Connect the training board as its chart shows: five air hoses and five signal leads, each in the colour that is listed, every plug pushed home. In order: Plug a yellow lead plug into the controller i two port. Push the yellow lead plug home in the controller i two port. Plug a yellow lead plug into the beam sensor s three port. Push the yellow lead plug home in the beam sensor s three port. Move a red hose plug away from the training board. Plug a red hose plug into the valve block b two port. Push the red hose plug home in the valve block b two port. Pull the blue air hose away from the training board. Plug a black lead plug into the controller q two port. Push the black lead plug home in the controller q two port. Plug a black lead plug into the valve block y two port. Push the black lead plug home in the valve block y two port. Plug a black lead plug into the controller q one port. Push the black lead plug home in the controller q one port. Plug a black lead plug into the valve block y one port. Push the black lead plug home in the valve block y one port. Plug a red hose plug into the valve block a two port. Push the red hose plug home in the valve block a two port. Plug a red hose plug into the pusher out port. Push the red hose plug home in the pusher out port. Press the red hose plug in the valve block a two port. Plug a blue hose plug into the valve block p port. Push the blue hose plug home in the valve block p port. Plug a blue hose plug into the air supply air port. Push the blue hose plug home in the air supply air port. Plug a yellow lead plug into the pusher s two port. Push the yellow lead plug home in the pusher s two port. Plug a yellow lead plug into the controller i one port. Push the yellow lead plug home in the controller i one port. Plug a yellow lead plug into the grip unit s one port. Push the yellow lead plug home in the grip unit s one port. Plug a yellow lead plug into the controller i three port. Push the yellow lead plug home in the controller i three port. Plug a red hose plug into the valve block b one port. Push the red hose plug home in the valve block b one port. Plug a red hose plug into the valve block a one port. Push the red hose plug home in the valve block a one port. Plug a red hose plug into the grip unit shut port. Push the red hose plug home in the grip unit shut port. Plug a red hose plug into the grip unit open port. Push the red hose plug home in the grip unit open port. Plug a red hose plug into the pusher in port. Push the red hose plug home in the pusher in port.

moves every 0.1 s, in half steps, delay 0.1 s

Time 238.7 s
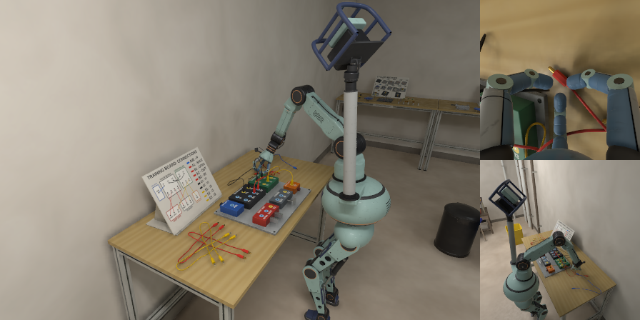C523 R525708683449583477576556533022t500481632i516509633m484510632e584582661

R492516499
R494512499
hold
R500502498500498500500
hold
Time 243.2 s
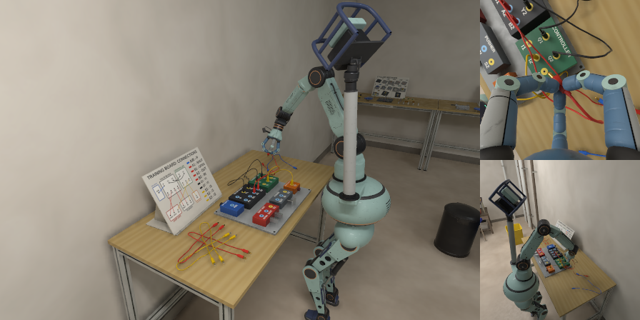C523 R544667660467586462484535592008t500490631i512506632m489506632e603552635

R558484411512424518500t500499501
R552492410509426519500m512498492
R549498408507424521500t500500501i487498491
R541500409505424521500
R534500410503424523500
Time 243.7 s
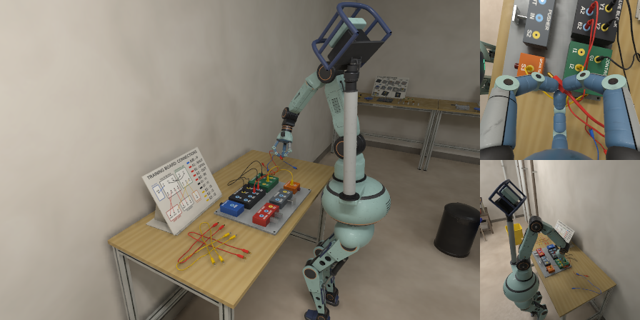C523 R558664635481585452422517561009t500489631i512506632m489506632e609546624

R526500413499426524500m511498492
R517500416497426526500m511498493
R507500418496426528500t500500501i488498492
R499502421494428529500t500499501
R492502426492430531500m511499493
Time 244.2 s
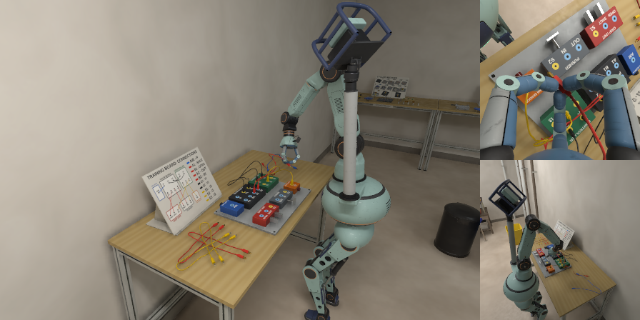C523 R562664613497582443400494497009t500489632i512506632m489506632e609545618

R485500429490430533500
R476502438488432533500m510499493
R472506442485432534500
R467512447481432536500m511499493
R466520453481434538500m512498493
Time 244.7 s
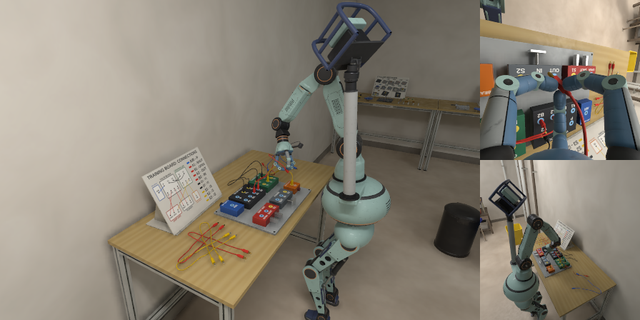C523 R556666595512576436429461441009t500488632i512506632m489506632e598549618

R465532459479436538500
R466540465477436539500
R468550471474436541500m511499493
R473554478477442539500
R482546485482458532500
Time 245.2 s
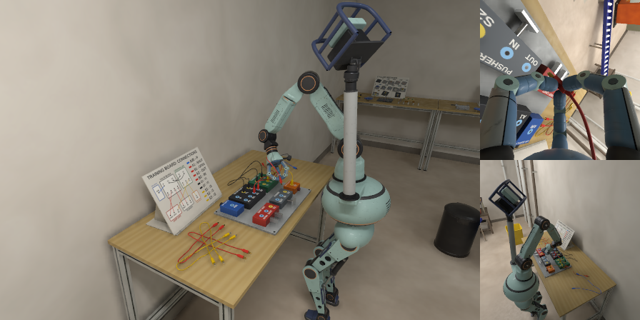C523 R548677586526568432491431428009t500488632i512506632m489506632e578561619

R491534493487474520500
R496548497487476520500
R496566497485472522500
R496548497490482515500
R498518500
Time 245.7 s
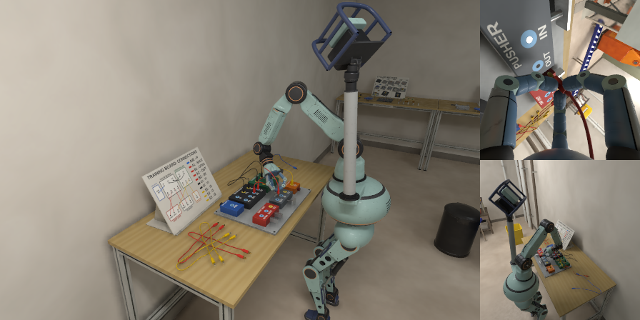C523 R546689585530565430519424438009t500488632i512506632m489506632e568570621

hold
hold
hold
hold
hold
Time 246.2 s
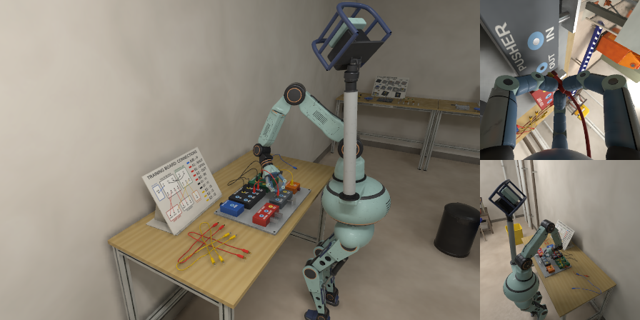C523 R546690585530565430520424438009t500488632i512506632m489506632e567572622

R500504500502500500500
R498508502504500501500
R498508502506500501500
R500508500506500503500
R502508500
R500508500
